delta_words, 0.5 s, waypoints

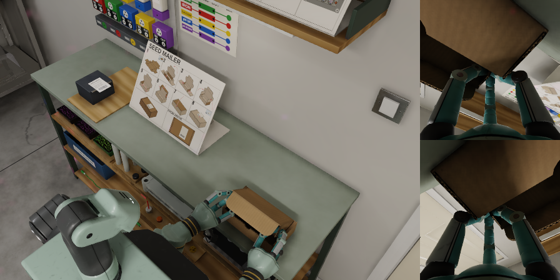R 213 1016 588, 56 -6 83, -45 -86 24, 0, tips 0 -6 145, 8 5 147, -6 1 144. L 74 1016 718, 78 -6 63, -27 86 42, 1, tips 0 7 145, 10 -5 145, -6 -3 144. Base. Camera 1106, 0 72 69, 100 0 0

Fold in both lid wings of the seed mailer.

R left 2 down 3 away 3 ccw 1 open 40t500527480i463478463m531484470 L left 9 up 1 near 14 cw 1 open 28t500518502i508494502m488493503
